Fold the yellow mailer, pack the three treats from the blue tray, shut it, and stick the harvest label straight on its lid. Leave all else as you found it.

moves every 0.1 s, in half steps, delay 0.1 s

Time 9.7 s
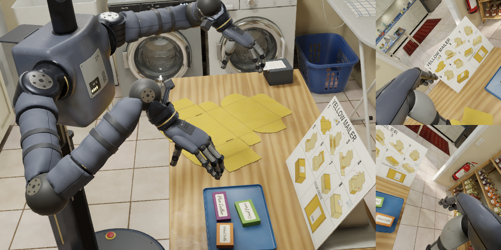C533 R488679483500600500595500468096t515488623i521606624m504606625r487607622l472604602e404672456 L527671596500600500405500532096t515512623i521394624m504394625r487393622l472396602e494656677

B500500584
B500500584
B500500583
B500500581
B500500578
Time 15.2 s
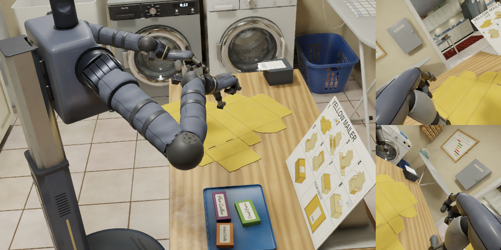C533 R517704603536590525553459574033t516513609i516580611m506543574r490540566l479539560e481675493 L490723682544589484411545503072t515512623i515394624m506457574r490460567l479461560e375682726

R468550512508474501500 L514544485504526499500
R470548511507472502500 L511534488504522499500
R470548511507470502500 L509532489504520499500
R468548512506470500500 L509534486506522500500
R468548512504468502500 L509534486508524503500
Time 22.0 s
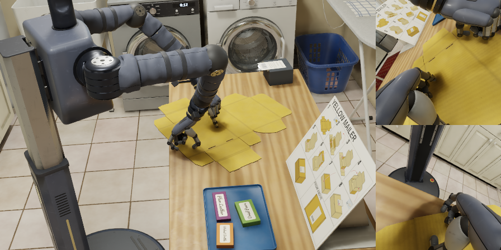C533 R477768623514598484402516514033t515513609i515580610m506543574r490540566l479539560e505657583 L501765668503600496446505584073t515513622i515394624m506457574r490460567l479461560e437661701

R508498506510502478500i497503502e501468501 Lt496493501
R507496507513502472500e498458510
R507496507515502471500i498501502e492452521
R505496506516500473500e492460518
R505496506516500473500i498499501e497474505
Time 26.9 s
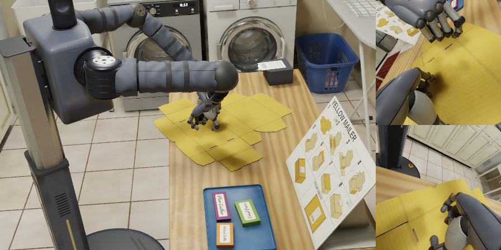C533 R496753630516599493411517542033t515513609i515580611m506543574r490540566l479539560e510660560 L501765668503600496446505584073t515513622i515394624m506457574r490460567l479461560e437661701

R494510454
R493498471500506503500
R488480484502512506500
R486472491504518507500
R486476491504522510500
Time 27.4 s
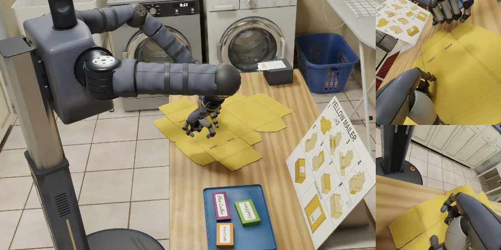C533 R491752619514599494413515546033t515513609i515580611m506543574r490540566l479539560e511657549 L501765668503600496446505584073t515513622i515394624m506457574r490460567l479461560e437661701

R492486494506526513500
R500494494508530515500
R504502496508530515500
R506506498508530512500
R509510498508530512500
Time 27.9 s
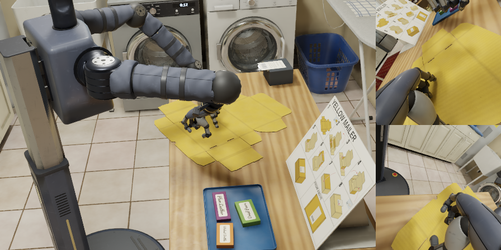C533 R488748616502600498426502567033t515513609i515580611m506543574r490540566l479539560e510657537 L501765668503600496446505584073t515513622i515394624m506457574r490460567l479461560e437661701

R509508498508530515500
R509508498508530515500
R509508498508530512500
R507510496508532512500
R507508496509532513500
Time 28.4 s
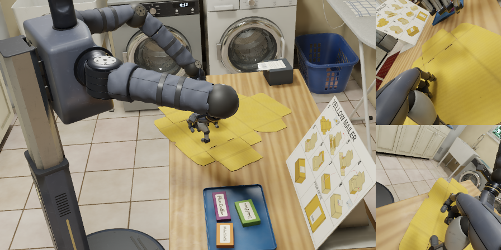C533 R489749615491599507449489585033t515513609i515580611m506543574r490540566l479539560e507661527 L501765668503600496446505584073t515513622i515394624m506457574r490460567l479461560e437661701

R507508496509530513500
R506508498509530513500
R507508499508530512500
R506508498506530513500
R506508498508530512500
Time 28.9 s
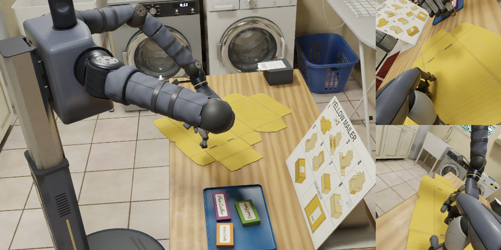C533 R490751613483597519477477595033t515513609i515580611m506543574r490540566l479539560e502666517 L501765668503600496446505584073t515513622i515394624m506457574r490460567l479461560e437661701

R506510498508528512500
R506508498506524510500
R506506498505520509500
R506506500504516507500
R504504502502510506500
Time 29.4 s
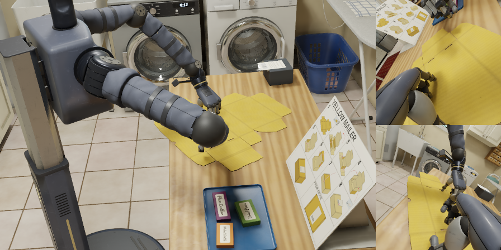C533 R490752612479593529502471596033t515513609i515580611m506543574r490540566l479539560e497671510 L501765668503600496446505584073t515513622i515394624m506457574r490460567l479461560e437661701

R503504503503506503500
hold
hold
R504502504
hold
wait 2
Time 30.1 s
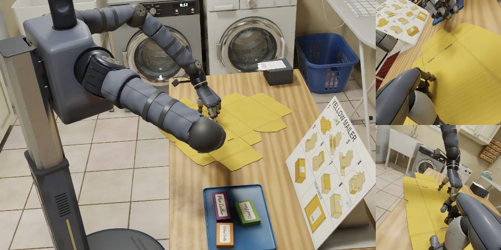C533 R490752612479592533509468594033t515513609i515580611m506543574r490540566l479539560e495673508 L501765668503600496446505584073t515513622i515394624m506457574r490460567l479461560e437661701

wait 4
Lt496493501
hold
hold
R512506519496494498500t500499502i500502502 L496500501t497491503i500501500e476518524
R521510535492488494500t500495509i500509513 L492474499t500482503i500509502e468504539
R527512551491482490500t500486514i500518514 L486470493488494492500t503482496i500512501e459498547
R526514557489478488500t499477511i500520508 L467482487491486492500t502489494i499515496e458496546
R530516564487474485500t501482505 L448490477493480493500t501492488i500512492e449498548
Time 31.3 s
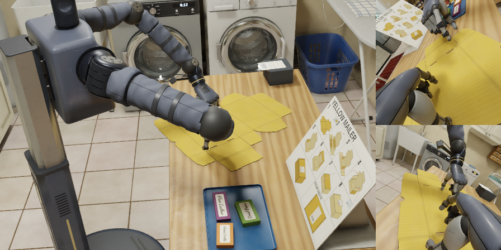C533 R494754618480594527500472596046t516507619i515592623m506543574r490540566l479539560e500672517 L499762668505600492446509583052t514496624i515403625m506457574r490460567l479461560e432660707

R535518573485472484500t500489500i500506499 L437490471493476493500t500498495i500508491
R538520579485470484500 L427492466493470493500t500496492i500504493
R538522579484470482500 L419494465493466493500i500504493
R538518576486472481500 L412492463493466493500t500493495i500504501m500500499r500500499
R535518570487472482500 L412490461492466491500t500499498i500501497m500499500
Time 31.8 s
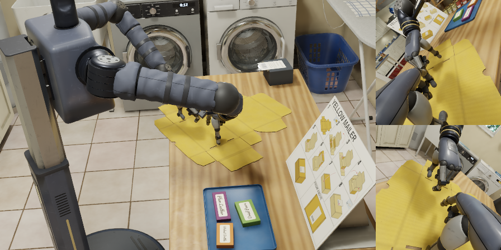C533 R505760639491599508468489594071t515488623i515605624m506543574r490540566l479539560e509670547 L479759658515598489425519564035t515487610i515419613m506457574r490460567l479461560e414663720

R529516560488476487500 L416494462493466493500t500497500i500503499m500500499
R521516548491482490500 L426500467493468493500t500494500i501508497m500500497r500500497l500500498
R514518528496490493500 L442512474495472494500t500502500i500499498m500501500r500499500l500499500
R505524509 L460526482496478496500m500500501r500500501l500500501
R501524499 L479534489498484494500m500500502
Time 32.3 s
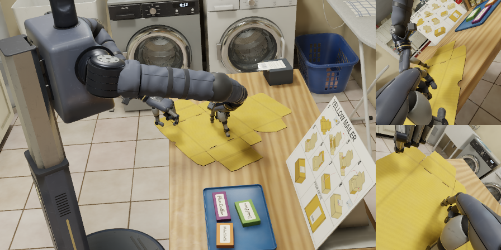C533 R511765652500600499452500588072t515488623i515605624m506543574r490540566l479539560e506674569 L460759650525596490412527539029t515483609i516423611m506457573r490460565l479461559e388682725

R499520499 L493534495499490496500
R500524497 L499522499499494499500
R500528497i501500500
L504504502
Rt499503501
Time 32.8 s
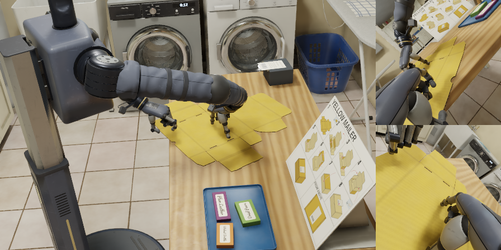C533 R511766652500600501453499588073t516486622i515605624m506543574r490540566l479539560e505676570 L458764649528596491410529532034t515487609i515420610m506457574r490460566l479461560e382690721

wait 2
Rt499504501
Ri500501499
Rt499505501 L505502503
Ri500499500 L507502505
R499528496i500497501 L507502505
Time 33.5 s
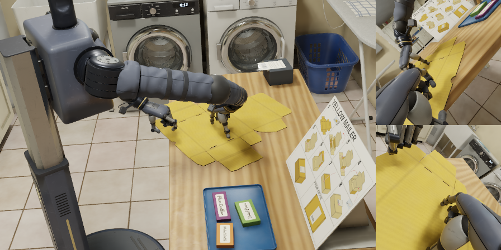C533 R511766652500600501453499588074t516486622i516605623m506543574r490540566l479539560e505676570 L458764649528596490410529532034t515487609i515420610m506457574r490460566l479461560e382690721

Rt499506502i500495502
Ri500493503
Rt499507502i500491503
Rt498508502i500490503
Ri500490502
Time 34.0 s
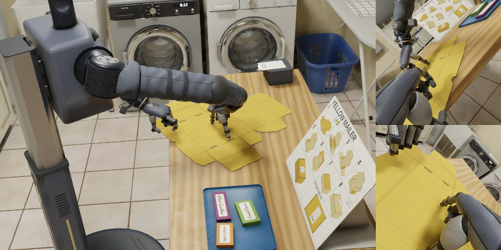C533 R511766652500600501453499588073t515485622i515604624m506543574r490540566l479539560e505676570 L459764649528596490410529532034t515487609i515420610m506457574r490460566l479461560e382690721

Rt498509502i500489502
hold
Rt498508502i500488503 L504506502
Rt498507501i500487503 L503518503
L504528504499502501500e504508496
L507528505
